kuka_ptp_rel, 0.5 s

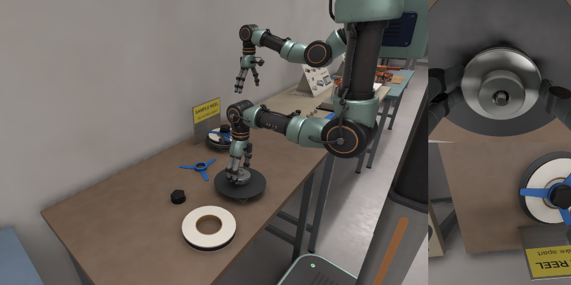R joints 41 -13 67 -10 -109 -85, 607 -130 1115, 0 0 -100, 0 100 0, 126, tips 0 -75 146, 12 74 147, -12 74 147. L joints -11 0 102 -1 -91 98, 356 236 914, 0 0 -100, 14 -99 0, 66, tips 0 44 145, 12 -39 146, -12 -39 146. Torso joints 945. Base. Camera -101 812 1424, 63 -62 -46, -71 -70 -3

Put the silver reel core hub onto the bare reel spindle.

R: PTP_REL {A1 0.09, A2 0.00, A3 -0.19, A4 0.02, A5 0.08, A6 0.03}
L: PTP_REL {A1 0.22, A2 0.07, A3 -2.24, A4 0.07, A5 2.00, A6 0.03}
L: GRIP(50.7)
